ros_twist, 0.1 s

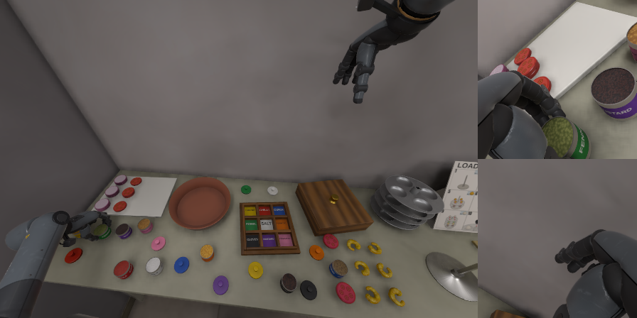R 577 -187 578, 0 0 -100, 100 0 0, 96, tips 17 -13 122, 29 106 123, 6 107 125, -18 107 121. L 373 608 43, 0 -1 -100, -100 0 0, 42, tips 17 -18 123, 26 -76 125, 6 -77 124, -13 -41 60. Base. Camera 133 12 724, 73 10 -67, 14 -99 0

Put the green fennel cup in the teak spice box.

right_twist: {linear: {x: 0.000, y: 0.000, z: 0.000}, angular: {x: 0.00, y: 0.00, z: 0.00}}
right_gripper: {position: 0.096}
right_thumb: {thumb_x: 0.000, thumb_y: 0.000, thumb_z: 0.000}
right_index: {index_x: 0.000, index_y: 0.000, index_z: 0.000}
right_middle: {middle_x: 0.000, middle_y: 0.000, middle_z: 0.000}
right_ring: {ring_x: 0.000, ring_y: 0.000, ring_z: 0.000}
left_twist: {linear: {x: 0.016, y: -0.062, z: 0.146}, angular: {x: 0.00, y: 0.00, z: 0.00}}
left_gripper: {position: 0.026}
left_thumb: {thumb_x: 0.008, thumb_y: -0.021, thumb_z: 0.000}
left_index: {index_x: 0.000, index_y: 0.014, index_z: 0.001}
left_middle: {middle_x: 0.000, middle_y: 0.014, middle_z: 0.002}
left_ring: {ring_x: 0.000, ring_y: 0.000, ring_z: 0.000}
cmd_vel: {linear: {x: 0.000, y: 0.000}, angular: {z: 0.00}}
